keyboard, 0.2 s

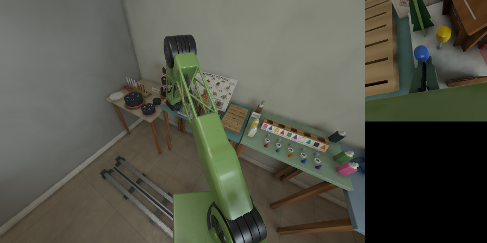R 17 755 927, 40 68 62, 84 -1 -54, 5. Base. Camera 1632, 0 71 70, 100 0 0

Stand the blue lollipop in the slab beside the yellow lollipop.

> k2 j1 x5
